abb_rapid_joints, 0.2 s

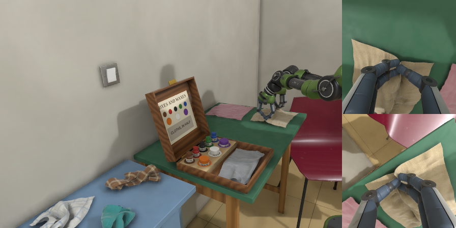R joints 12 11 92 -11 -64 -163, 584 -345 820, 0 0 -100, -89 46 0, 0, tips 0 -5 143, 12 6 145, -12 3 145. L joints -40 33 58 -32 -66 -125, 595 -145 818, 0 0 -100, 99 14 0, 0, tips 0 4 142, 12 -7 144, -12 -6 144. Torso joints 625. Base. Camera 185 1164 1357, 61 -71 -34, -78 -62 -10
T_ROB_R: MoveAbsJ [11.7,10.5,92.3,-11.1,-64.1,-163.1], vmax, fine, tool0;
T_ROB_R: g_MoveTo 0.0;
T_ROB_R: Set_thumb [0.0,-5.2,143.5];
T_ROB_R: Set_index [11.5,6.1,144.6];
T_ROB_R: Set_middle [-11.5,2.8,145.3];
T_ROB_L: MoveAbsJ [-40.3,33.3,57.7,-32.0,-65.6,-125.0], vmax, fine, tool0;
T_ROB_L: g_MoveTo 0.0;
T_ROB_L: Set_thumb [0.0,3.8,141.6];
T_ROB_L: Set_index [11.5,-6.9,144.2];
T_ROB_L: Set_middle [-11.5,-6.4,144.2];
Set_torso [625.1];
Set_base [0.0,0.0,0.0];

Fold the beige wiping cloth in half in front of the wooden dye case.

T_ROB_R: MoveAbsJ [11.6,10.6,92.9,-11.0,-64.7,-163.2], vmax, fine, tool0;
T_ROB_R: g_MoveTo 0.4;
T_ROB_R: Set_thumb [0.0,12.1,133.8];
T_ROB_R: Set_index [11.5,-5.4,138.9];
T_ROB_R: Set_middle [-11.5,-11.1,138.0];
T_ROB_L: MoveAbsJ [-40.3,33.1,58.7,-31.8,-66.3,-125.4], vmax, fine, tool0;
T_ROB_L: Set_thumb [0.0,-7.7,135.3];
T_ROB_L: Set_index [11.5,4.0,139.2];
T_ROB_L: Set_middle [-11.5,4.0,139.6];
